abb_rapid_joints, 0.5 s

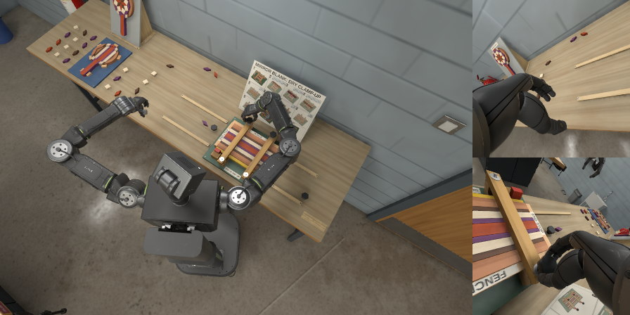R joints 87 46 -92 66 125 -74 -75, 574 -237 115, -2 -1 -100, 0 100 -1, 29, tips 13 18 105, 20 60 105, 5 60 105, -8 36 47, -18 35 43. L joints 129 66 -123 114 77 -61 51, 525 289 228, 0 0 -100, -100 0 0, 46, tips 12 -10 105, 20 -69 105, 5 -68 106, -8 -34 55, -18 -33 50. Torso joints 733. Base. Camera -181 -223 1355, 39 3 -92, 7 -100 0
T_ROB_R: MoveAbsJ [86.7,45.7,-91.8,66.5,125.2,-74.4,-75.1], vmax, fine, tool0;
T_ROB_R: g_MoveTo 29.0;
T_ROB_R: Set_thumb [13.3,18.4,104.5];
T_ROB_R: Set_index [20.1,60.3,105.2];
T_ROB_R: Set_middle [5.3,59.9,105.1];
T_ROB_R: Set_ring [-8.3,35.6,47.2];
T_ROB_R: Set_little [-18.1,34.7,43.0];
T_ROB_L: MoveAbsJ [129.4,66.2,-123.3,114.2,77.1,-61.2,50.9], vmax, fine, tool0;
T_ROB_L: g_MoveTo 45.6;
T_ROB_L: Set_thumb [12.3,-10.3,104.9];
T_ROB_L: Set_index [20.0,-68.5,105.4];
T_ROB_L: Set_middle [5.5,-68.5,105.5];
T_ROB_L: Set_ring [-8.4,-34.3,55.2];
T_ROB_L: Set_little [-17.6,-33.3,50.0];
Set_torso [732.6];
Set_base [0.0,0.0,0.0];

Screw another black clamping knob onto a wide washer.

T_ROB_R: MoveAbsJ [85.8,45.2,-91.7,66.1,124.9,-73.8,-75.4], vmax, fine, tool0;
T_ROB_R: g_MoveTo 14.0;
T_ROB_R: Set_thumb [14.6,33.6,101.3];
T_ROB_R: Set_index [19.0,53.8,104.1];
T_ROB_R: Set_middle [5.2,52.9,103.1];
T_ROB_R: Set_ring [-8.4,35.3,47.4];
T_ROB_R: Set_little [-17.6,34.3,43.3];
T_ROB_L: MoveAbsJ [129.4,66.2,-123.3,114.1,77.1,-61.1,50.8], vmax, fine, tool0;
T_ROB_L: g_MoveTo 46.0;
T_ROB_L: Set_thumb [12.2,-10.4,104.9];
T_ROB_L: Set_index [20.0,-68.8,105.4];
T_ROB_L: Set_middle [5.4,-68.1,105.5];
T_ROB_L: Set_little [-17.8,-33.3,49.7];
Set_base [0.0,-0.1,0.0];
